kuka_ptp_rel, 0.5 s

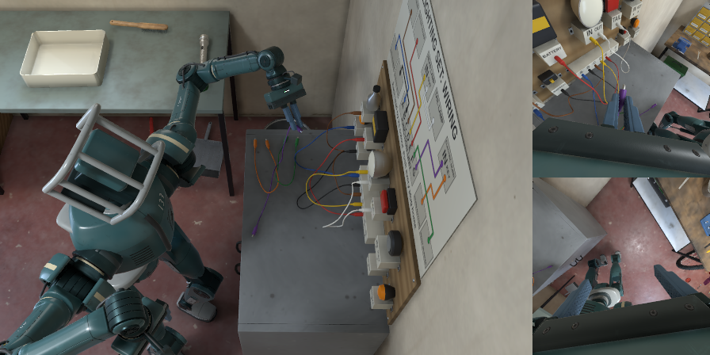R joints 160 49 -118 100 -42 111 -131, 322 -252 1339, 0 0 -100, 0 -100 0, 110. L joints 103 119 -72 109 123 -82 -36, 302 492 1211, 62 -39 -68, -53 -85 -1, 10. Torso joints 451. Base. Camera 671 -365 2421, -26 46 -85, 88 47 -1

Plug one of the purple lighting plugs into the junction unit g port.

R: PTP_REL {A1 -0.02, A2 0.14, A3 -0.04, A4 0.31, A5 -0.06, A6 -0.17, A7 0.10}
L: PTP_REL {A1 -0.57, A2 -8.37, A3 18.58, A4 -6.63, A5 -1.53, A6 -3.02, A7 15.59}
L: GRIP(0.0)
SET_torso({t1 1.5})
